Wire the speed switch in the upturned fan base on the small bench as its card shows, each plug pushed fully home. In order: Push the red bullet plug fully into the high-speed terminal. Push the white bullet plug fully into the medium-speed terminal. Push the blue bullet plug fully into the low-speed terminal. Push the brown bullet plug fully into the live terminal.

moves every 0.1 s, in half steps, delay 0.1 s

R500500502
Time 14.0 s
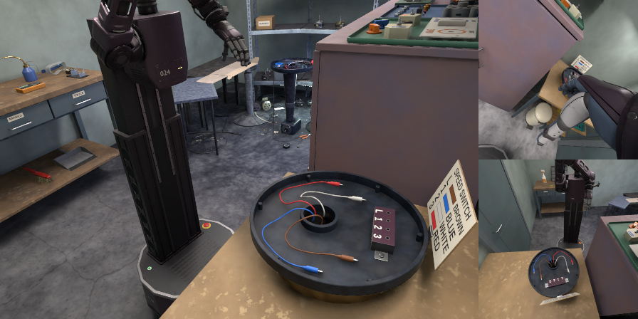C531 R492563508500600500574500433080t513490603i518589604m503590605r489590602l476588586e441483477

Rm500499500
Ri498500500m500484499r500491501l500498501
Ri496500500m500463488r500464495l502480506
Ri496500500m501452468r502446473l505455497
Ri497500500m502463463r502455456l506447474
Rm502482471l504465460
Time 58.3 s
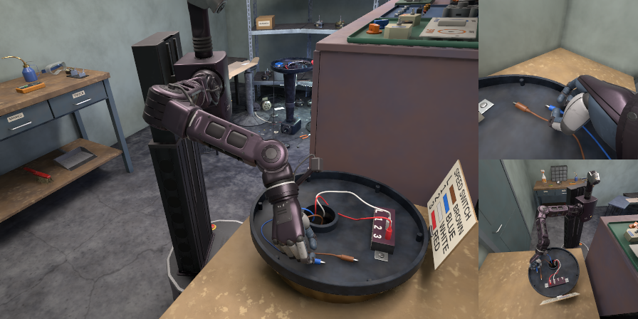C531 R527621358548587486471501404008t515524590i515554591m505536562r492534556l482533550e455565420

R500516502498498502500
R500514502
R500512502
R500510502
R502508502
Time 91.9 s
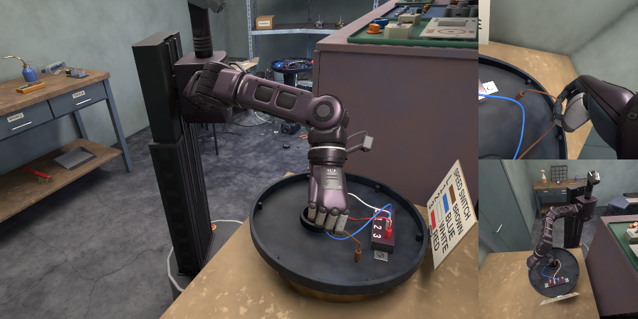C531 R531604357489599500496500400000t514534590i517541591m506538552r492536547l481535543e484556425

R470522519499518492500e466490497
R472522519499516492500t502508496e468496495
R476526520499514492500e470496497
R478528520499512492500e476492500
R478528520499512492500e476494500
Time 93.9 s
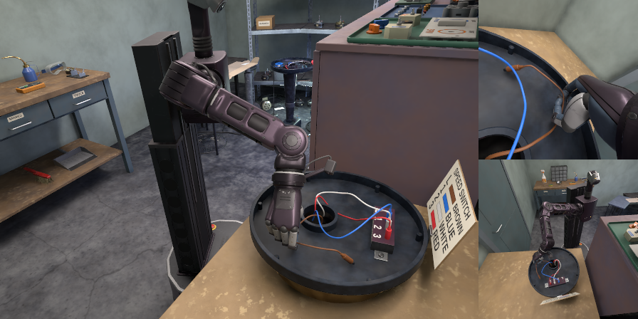C531 R518621367508600497468500405000t514534590i517541591m506538552r492536547l481535543e466554423

hold
hold
hold
hold
hold
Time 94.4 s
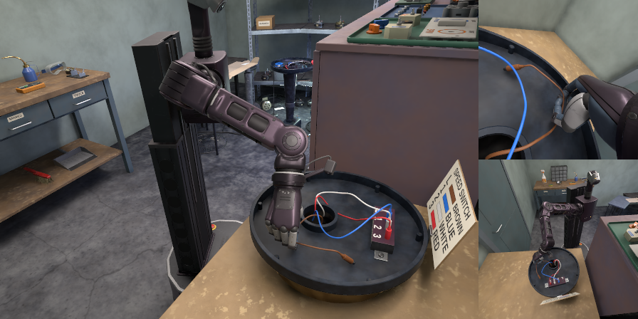C531 R518622367508600497468500405000t514534590i517541591m506538552r492536547l481535543e466554423

hold
hold
Rt502506497i501494496m500500501
Rt501497501i500504499m500499504r500500501l501499502
Rt499485501i498519501m500499505r500498506l501499503
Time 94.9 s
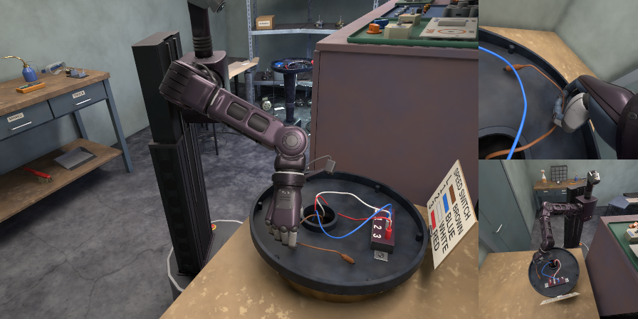C531 R518622367508600497468500405000t514534590i517541591m506538552r492536547l481535543e466554423

Rt499479500i497525500m500499509r500498507l500499504
Rt499481501m500499506l500499503
Rt500489500m500500505r500500504
Rt500496500r500500502l500500501
Rt500499499l500500501
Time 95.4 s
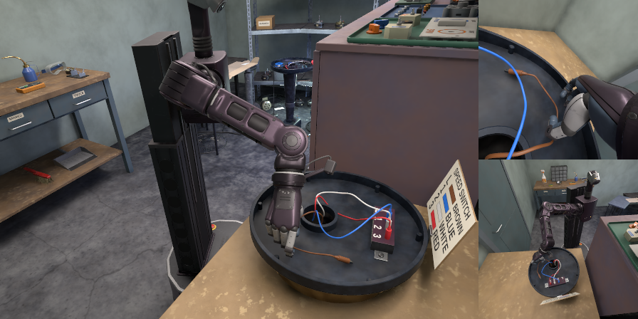C531 R518622367508600497468500405025t513513592i513566591m506536561r492534554l482533547e466554423

Rl500500501
Rl501500502
hold
hold
hold
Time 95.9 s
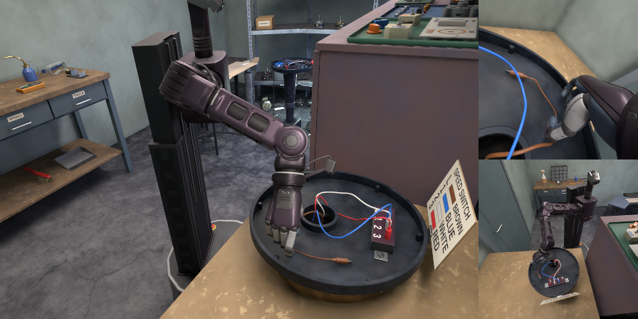C531 R518622367508600497468500405026t513512591i513567591m506536562r492534555l482533550e466554423

hold
hold
hold
hold
hold
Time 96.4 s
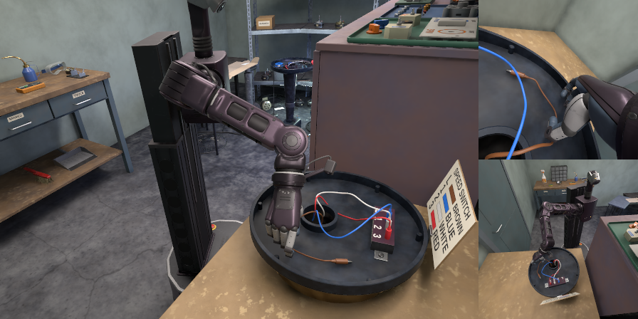C531 R518622367508600497468500405026t513512591i513567591m506536562r492534555l482533550e466554423

R500498502
R500496502500502498500
R500490500
R500486500498500496500
R500482500497500494500
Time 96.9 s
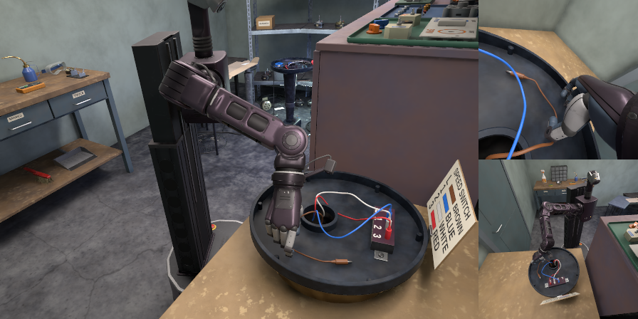C531 R518621367509600497467500406026t513512591i513567591m506536562r492534555l482533550e466554423

R500480500497500494500
R502476498497500492500
R508470497495500487500
R513464495494500481500
R514464495494500481500
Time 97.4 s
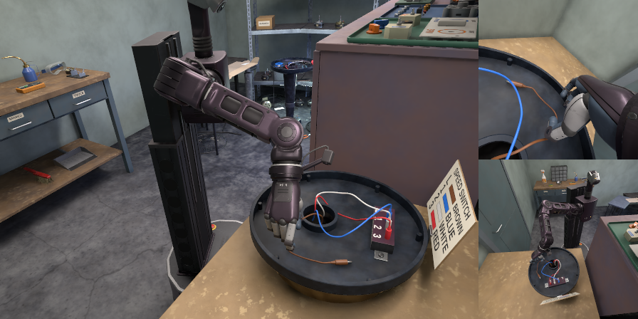C531 R520615366518598494467500406026t513512591i513567591m506536562r492534555l482533550e462551424

R512470497494500483500
R510478497495500487500
R506486499497500492500
hold
hold
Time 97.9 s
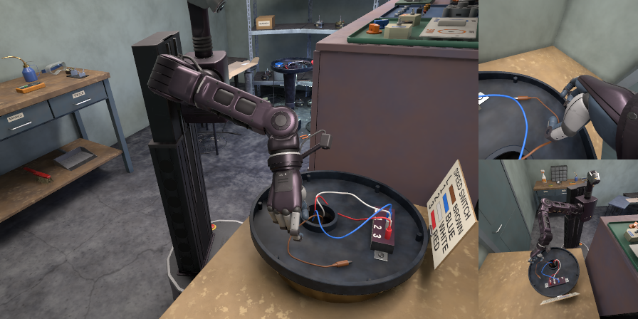C531 R523609364529595490467500406026t513512591i513567591m506536562r492534555l482533550e460550424

hold
hold
hold
hold
R504502500498492498500t501508500i501491500
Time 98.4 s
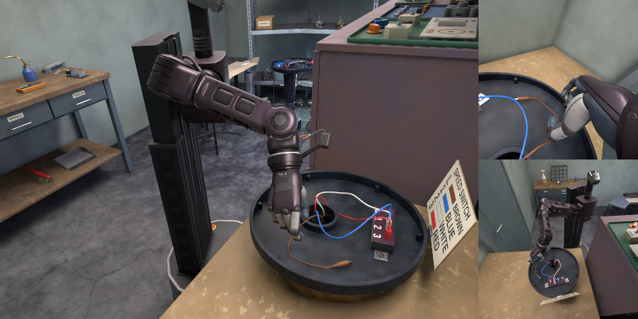C531 R523609364529595490467500406026t513512591i513567591m506536562r492534555l482533550e460550424

R509504495499482494500t500505500i500498500
R519508486499468488500t500504499i500496499m500500498r500500499l500500499
R528508477500456482500t501506500i501495500m499500500r499500500l500499500
R537510467500448480500t501506500i501495500r499500500
R544512462498446480500t500502501i500496501m500500501r500500501l500500501
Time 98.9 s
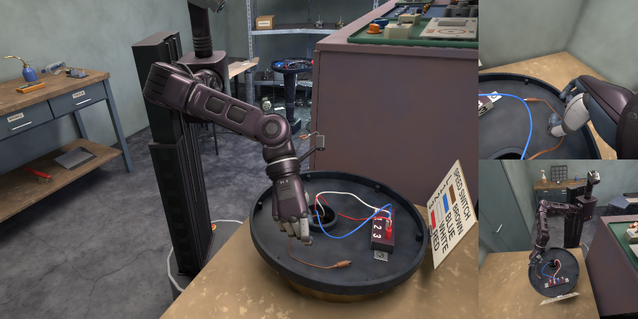C531 R527610361539592498491502400016t514520590i514560591m505536562r491534555l482533549e456558422

R539528468498454484500t500501500i500497500
R528542479497466488500
R517540490499478492500t500502500
R509526495499488494500t500501499i500497499r500500499
R504514500t500501500i500499500
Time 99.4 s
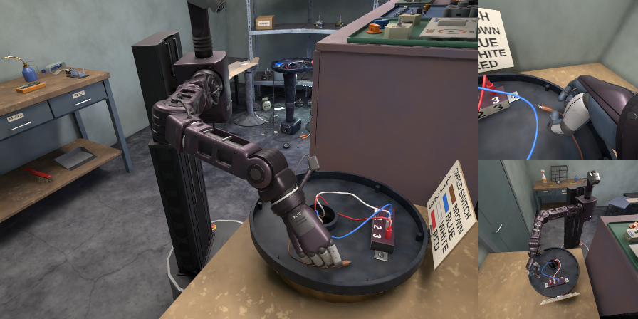C531 R535617355548587511522501402011t514522591i514556591m505536562r492534556l482533550e458574418

Rt500501499i500497499l500500499
Ri500501501l500499500
hold
hold
R502502502
R508506505500498500500l500501500
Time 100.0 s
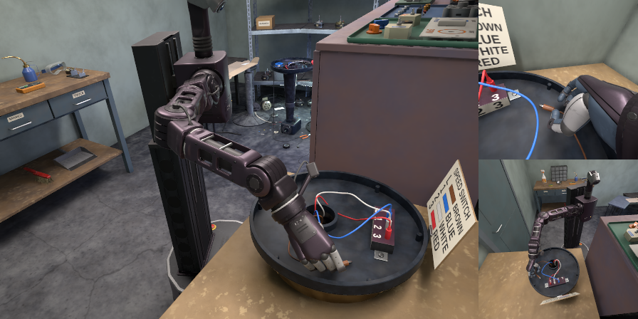C531 R536619355549587512524500403009t514524590i515556592m505536562r492534555l482532550e458576418

R513514507
R515520507
R512522505
R506518505
R502512504
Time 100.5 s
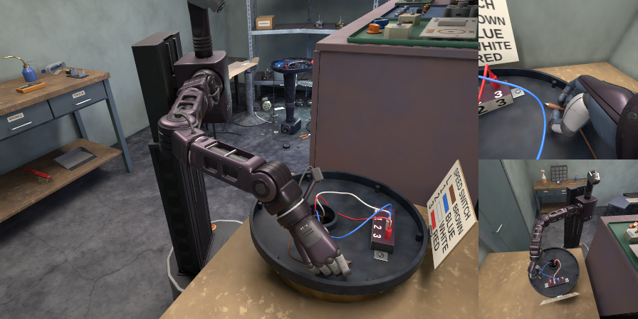C531 R538623355548587513525500403009t514524590i515556592m505536562r492534555l482533550e460581417

R500508504
hold
hold
Rt500504501i500495500
hold
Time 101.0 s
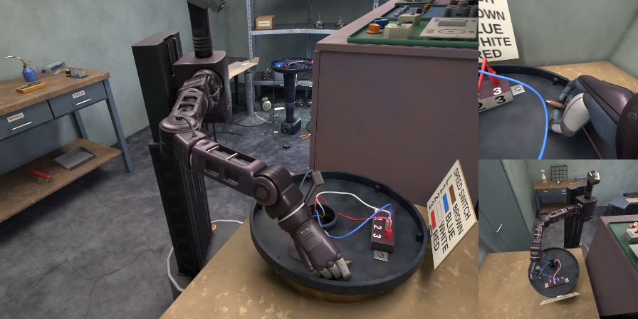C531 R539625355549586512525500403009t514524590i515556592m505536562r492534555l482533550e460582417

hold
Rt500502500i501495500
Ri501495500
Rt500497500i501495500
Rt500498500i500499500
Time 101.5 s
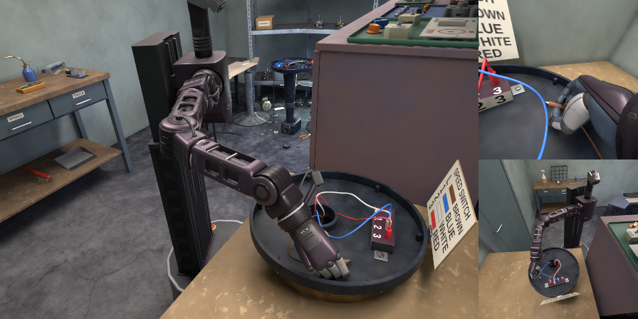C531 R538625356549587512525500403002t515528590i516549592m505536562r492534555l482533550e460582417

Rt500501499i500498498m500500499
Rt500506498i500496497m500500497r500500498l501500498
Rt500507497i501494496
Rm500500497r500500497
Rt500504499i501495499m500500497l501500498
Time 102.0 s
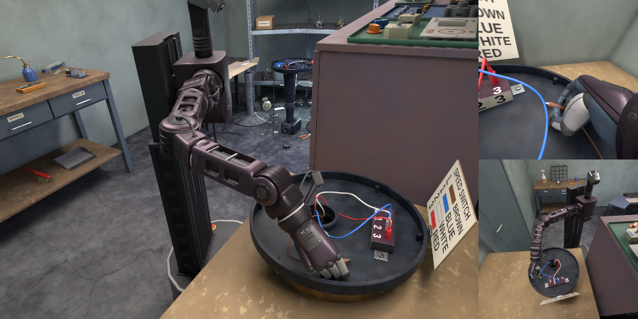C531 R538625356549587512525500403001t515528589i516546591m505537560r492534554l482533549e460582417

Rt500502500i500498500r500500498
Rm500500497r500500498l500500498
Rr500500498l500500498
Rr500501498
R500494502
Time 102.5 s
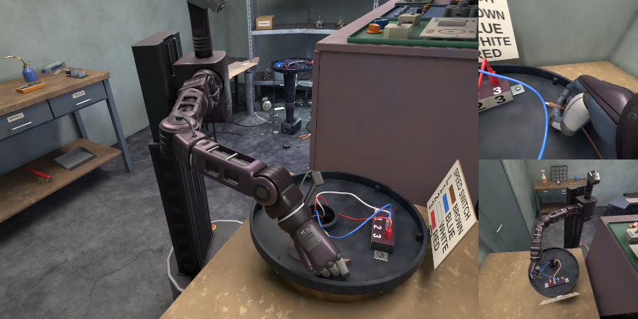C531 R538625355549587512525500403001t515528590i516546591m506537556r492534551l482533546e460582417

R500486502
R500470502498500502500t500503499i501496498l500501499
R501454506496498504500
R503430508489492513500
R505408511482488522500
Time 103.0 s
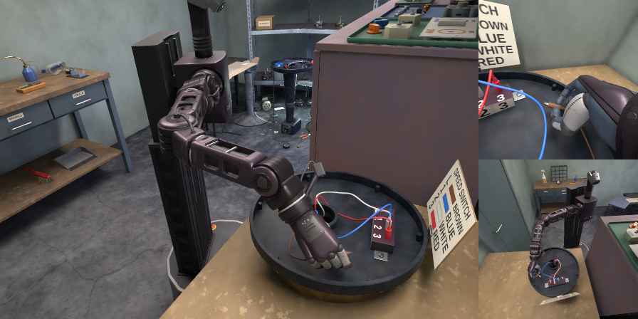C531 R539616356545589510527497404001t515528590i516546591m506537556r492535549l482534545e460582417

R509402513475486530500t500504498
R516402520471484535500t501505498i501495498m500501499r500501499
R531420533466480541500t501506497i501494497m500501498l500501499
R542440546462478545500t501507497r500501498e556492505
R547464551464478541500t501508497i501493496m500500498e532474501
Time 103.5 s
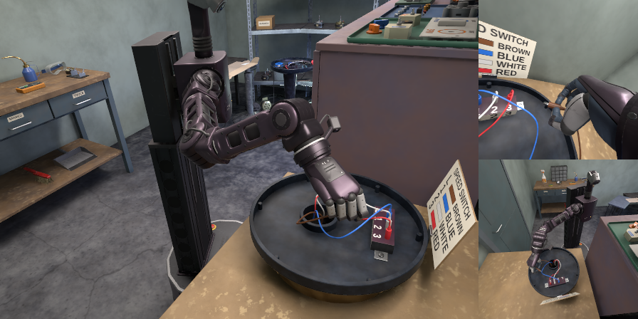C531 R542597360519598493542485410001t515528590i516545591m506537554r492535549l482535544e472588418

R544480548466482537500t501507497i501494497m500500499l500500499
R540488546471482533500t500506497i500495497r499501499
R542492546471482533500t501505498i500495498
R542496546471482535500t501504498i500496498
R545498550468482537500i501497499m500500501r500499501l500500501e523436510
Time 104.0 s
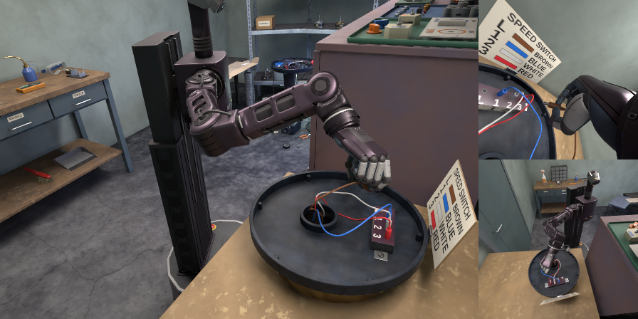C531 R553592372489592463564478426001t515528590i516546592m506538553r491536547l482535543e481579419

R549500555466480541500i500496498e533430515
R549504557462478545500t500505498i500495497e542436520
R549512553461478547500t500506498r500501500l501500500e550452525
R542524540466480541500t500507497i501494496m500500499r500501499e550472523
R536534527473484534500t501504498i501496498l500500499
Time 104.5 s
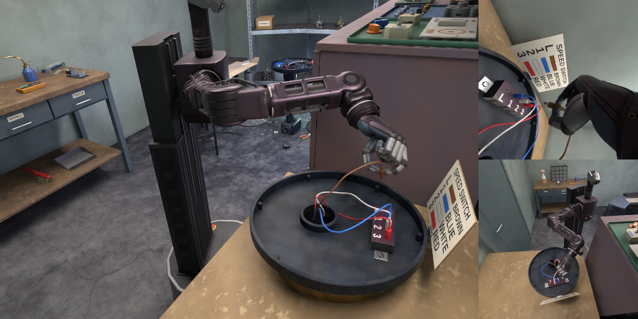C531 R564593382470570435581483444001t515528590i516546592m506537554r491536548l482535544e489567423

R525546514479486526500i501497498m499500500
R516552501484490519500m500500501r500499501l500500501
R511552495489494513500m500500502
R509550493491494511500t500503499
R507542495493494509500
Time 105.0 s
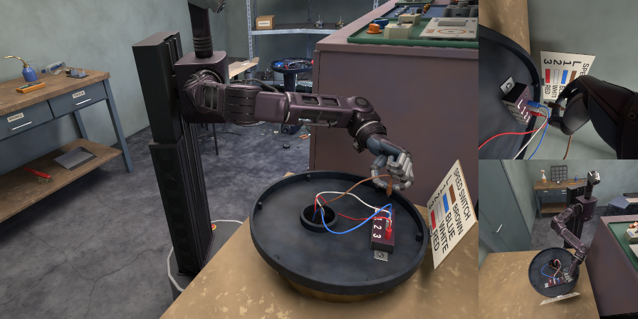C531 R569604383465553423588491454001t515528590i516546592m505537555r492535548l482535544e497568426

R504530498495496506500
R502516500496498502500
hold
hold
hold
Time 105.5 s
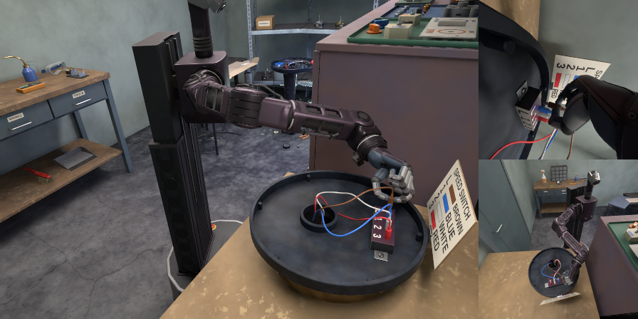C531 R570610382465548420590493457001t515528590i516546591m505537555r492535549l482535544e500571427

hold
hold
R498496502
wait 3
R498498504500496500500
R498498504500490502500
R498500502500478502500
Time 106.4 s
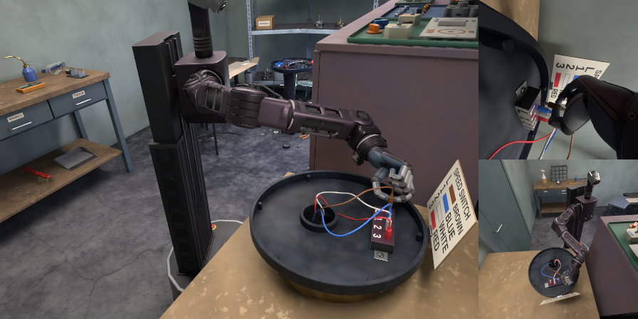C531 R570610382466548419590493457001t515528590i516546591m505537555r492535549l482535544e499571426

R496500502502470502500
R496500502502464502500
R496498504502464500500
R496500504502464500500
R498500504500466502500
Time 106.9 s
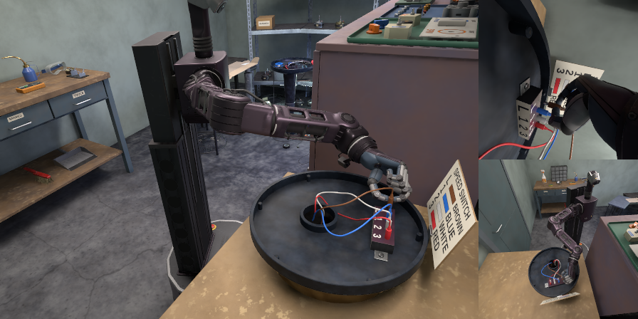C531 R571610382489549414599495484001t515528590i516546591m505537555r492535549l482535544e486573421

R498500502500472502500
R498498502500482500500
hold
R500500502500498500500
hold
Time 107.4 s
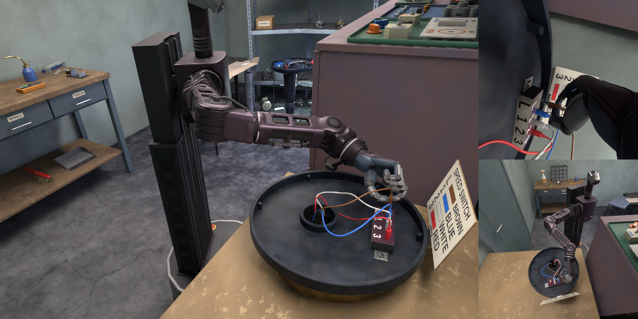C531 R571610382503549413600495501001t515528590i516546591m505537555r492535549l482535544e481574419

hold
hold
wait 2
R500502502
R500506502
R500508502502500500500
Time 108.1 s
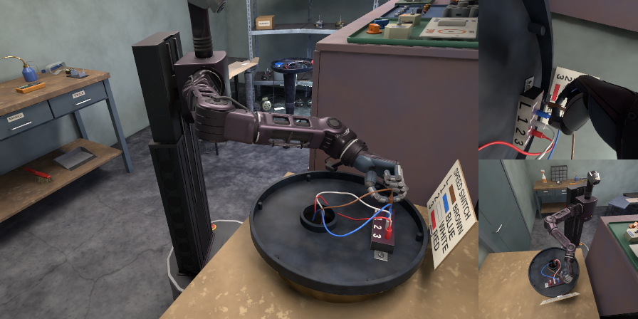C531 R571611382503549413600495501001t515528590i516546591m505537555r492535549l482535544e481574419

R498508502t501504498i500497499r500500501l501499500
R498508502
R498508502
R500506502
R500506502
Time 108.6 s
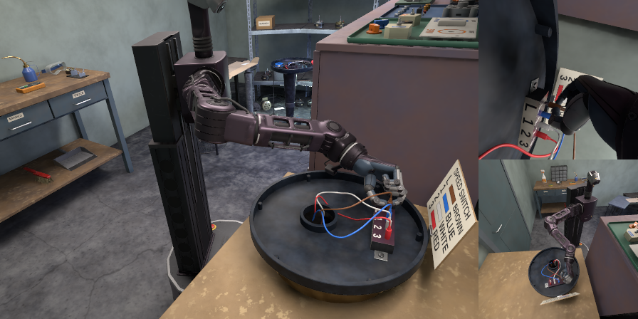C531 R571613382503550413600495501001t515528590i516546592m505537555r492535549l482534544e481575419

R500506502t501505498i501496498r500500499
Ri501495498m500500499l500501499
Rt501506497i501494497m500500498r500501498
Rt501507497
Rt501508496i501493496
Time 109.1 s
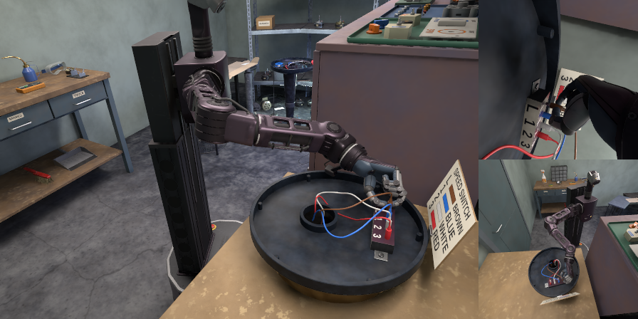C531 R571614382503550413600495501001t515528590i516546592m505537553r492536548l482535543e481575419

Rl500500499
Rt502514493i503487492m500500501l501500500
Rt504521486i505481485
Rt504524483i505478481l500500501
R500504502t504525482i506477480m500500499l499500500
R498506502
R498508502
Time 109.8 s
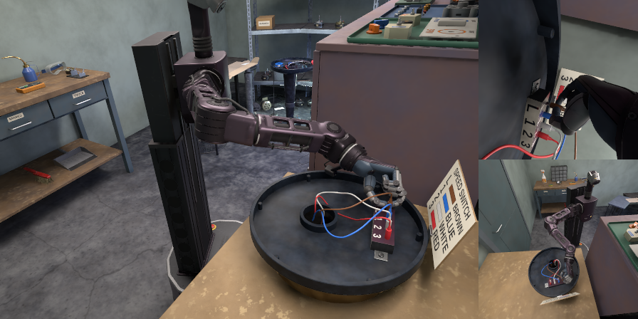C531 R571614382503550413600495501000t515529590i516546592m505537554r492536548l482535544e481575419

R498512500
R498516500
R498518500
R498518500
R498522500
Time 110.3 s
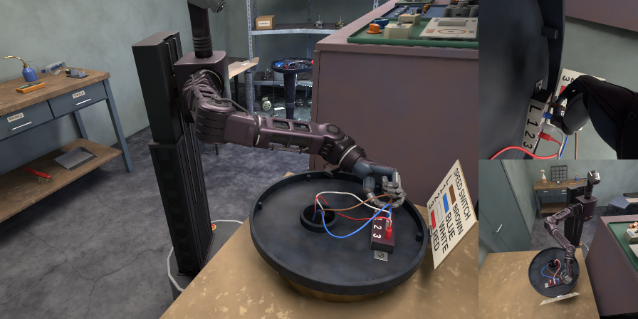C531 R571615383504550413600495501000t513531590i515547593m505537553r492536548l481535543e481576419

R498524498t506523483i506476478r500500499
R498524498
hold
R498520500
hold
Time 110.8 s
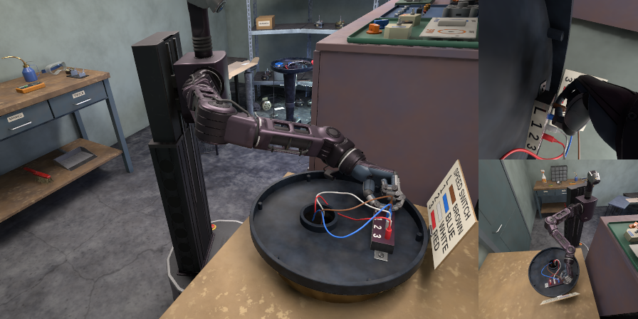C531 R571617382504550413600495501000t511531589i515547593m505537553r492536547l481535543e482576419

hold
hold
hold
R498514502
hold
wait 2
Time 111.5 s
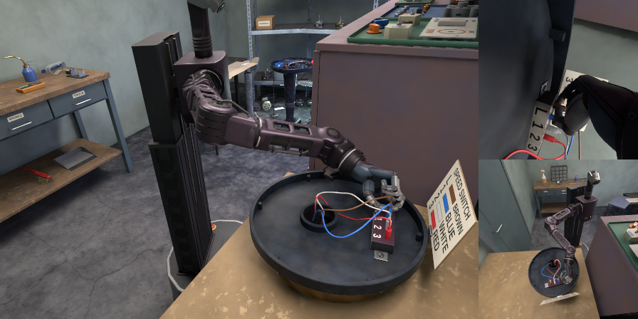C531 R571617383504550413600495501000t511531589i515547593m505537553r492536547l481535543e482576419

hold
R496516502
R496516504
hold
hold
hold
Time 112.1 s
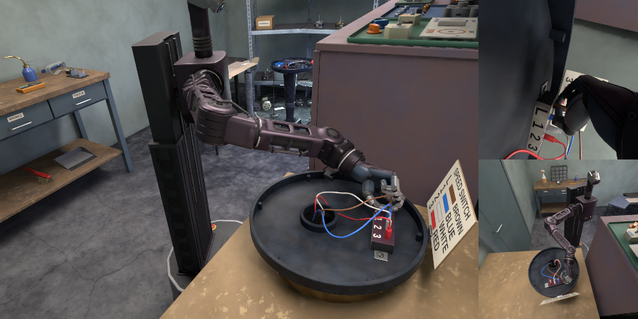C531 R571617383504550413600494501000t511531589i515547593m505537553r492536547l481535543e481576419

R498510504t504513493i503486491
R498504504t499500500i500499500
R498502502t500498500i500502500
R498500502t500496500i499504500
R499498506t501490500i499511499m500499502r500500501l500500501
R499494512t501482502i498518498m500500505r500497503l500500503
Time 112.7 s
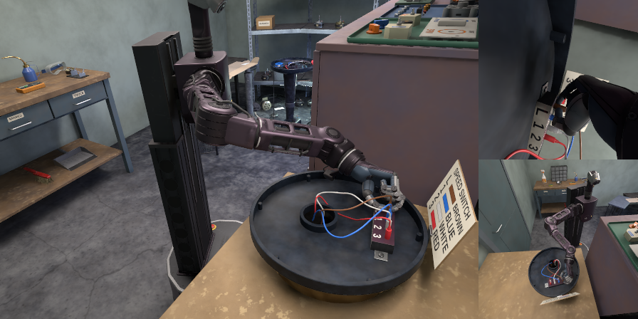C531 R570617383503550414600496501002t510528589i515550593m505537553r492536547l481535543e481576419

R500488522t502487502i498514498m500499506r500498505l500499503
R497482532t502494500i499507499m500499506r500499503l501498505
R494468546i500500499m500500505r500500502l501498503
R489452555t501501499i500498500r500501503
R484438561l501500501
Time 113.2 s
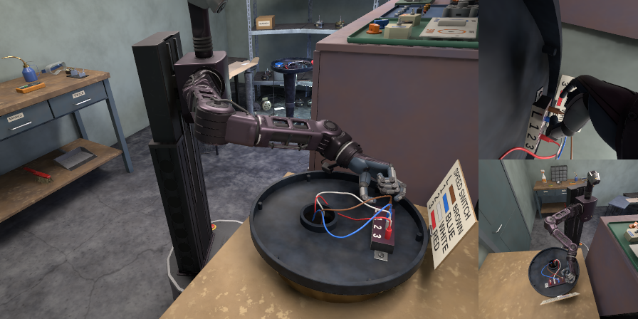C531 R570614389503550413600496501022t513515590i513565591m505536560r492534551l482533548e480575419

R482434561r500501503l501500502
R482434559r500500502
R483438555l500500501
R488450545
R491468531r500499501
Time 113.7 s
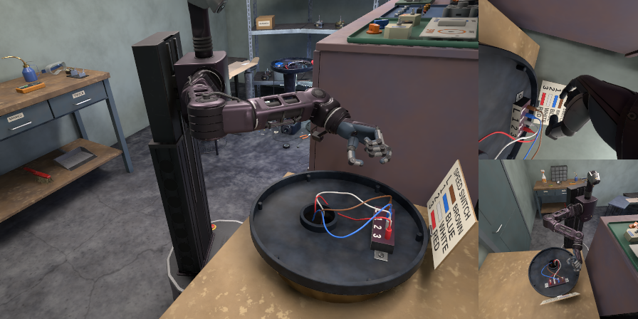C531 R566598403504550413600495501022t513516590i514563591m505537562r492534555l482533550e477572419

R497484516
hold
hold
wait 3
R500502502
hold
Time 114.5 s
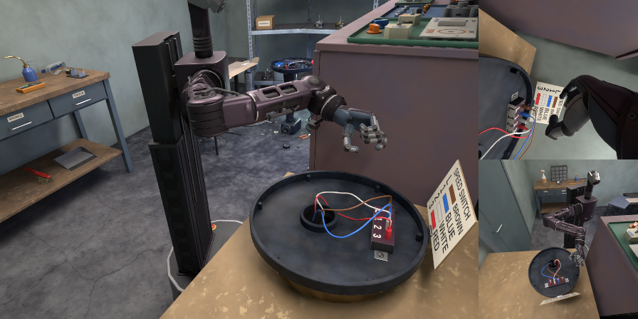C531 R564594407503550413600496501022t513516590i514563591m505537562r492534556l482533550e478571419

hold
hold
hold
hold
hold
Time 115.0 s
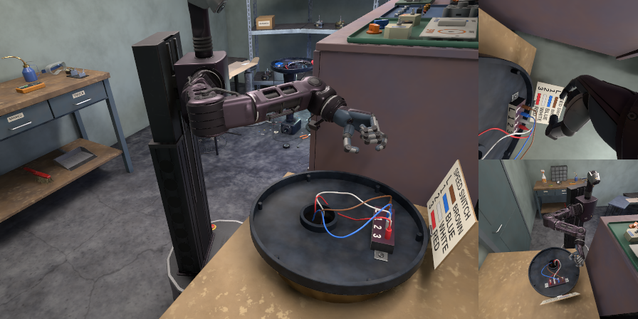C531 R565594407503550413600496501022t513516590i514563591m505537562r492534556l482533550e478571419

hold
hold
hold
hold
hold
